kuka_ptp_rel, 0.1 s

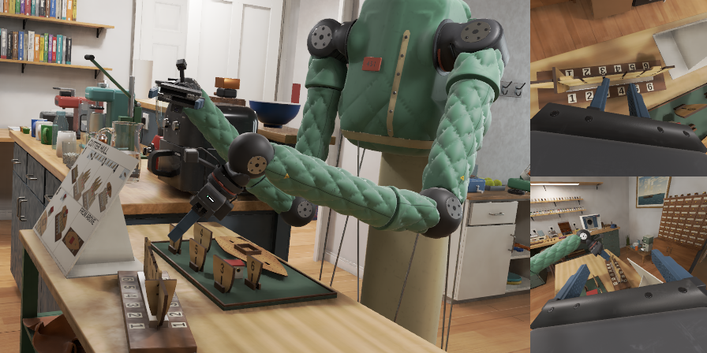R joints 12 -4 29 129 64 -84 129, 679 -309 395, 78 63 -7, 63 -76 15, 110. L joints 38 11 -27 78 44 -74 151, 962 40 159, 37 -50 -78, -80 -60 0, 32. Torso joints 902. Base. Camera 1767 903 466, -77 -62 -15, -64 76 9

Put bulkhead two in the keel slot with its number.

L: PTP_REL {A1 -0.51, A2 -0.23, A3 -0.96, A4 1.35, A5 1.36, A6 -1.10, A7 -2.44}
